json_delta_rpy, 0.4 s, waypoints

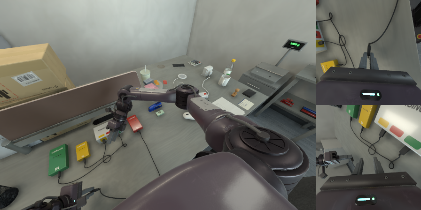R 470 36 107, -31 64 -70, 45 -54 -71, 30. L 311 191 61, 22 -32 -92, -89 33 -33, 8. Base. Camera 122 -42 666, 57 -37 -73, -54 -84 0

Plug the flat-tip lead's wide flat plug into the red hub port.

{"right": {"position": {"x": -0.2, "y": 0.0, "z": 0.2}}, "left": {"position": {"x": 96.9, "y": -58.3, "z": 2.8}, "rotation": {"roll": -4.9, "pitch": -16.0, "yaw": -16.1}, "grip": 0.00}, "base": {"forward": 0.1, "left": 0.0, "turn_left": 0.0}}
